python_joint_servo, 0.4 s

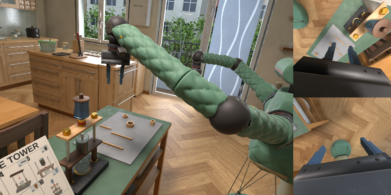R joints 115 49 -94 115 -69 97 -114, 658 -186 261, 0 0 -100, 0 -100 0, 110. L joints 136 62 -113 72 104 -113 -44, 744 679 426, 0 0 -100, 79 61 0, 40. Torso joints 452. Base. Camera 244 1307 660, 45 -82 -35, -86 -51 10
right.servo_j([2.009, 0.855, -1.638, 2.000, -1.205, 1.688, -1.984])
right.gripper.move(0.110)
left.servo_j([2.371, 1.086, -1.973, 1.253, 1.808, -1.972, -0.773])
left.gripper.move(0.040)
torso.move(0.452)
base.move(0.000, 0.000, 0.000)

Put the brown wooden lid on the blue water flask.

finish()
